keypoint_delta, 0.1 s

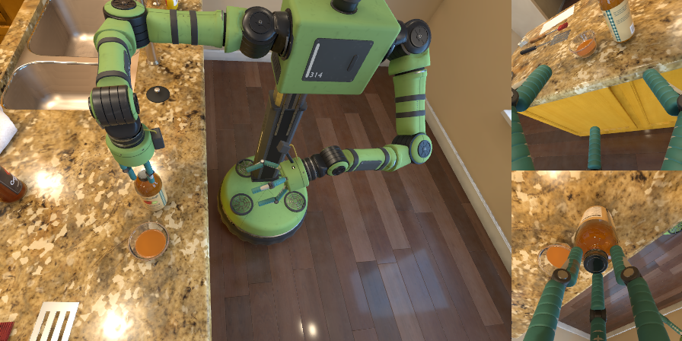R -194 605 332, 0 100 -1, 12 1 99, 37. L 77 651 329, -91 31 -27, -29 0 96, 102. Camera 1704, 11 85 51, 99 -13 0

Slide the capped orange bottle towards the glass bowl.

R501500501498501493500501508 L501500500498500505500500496
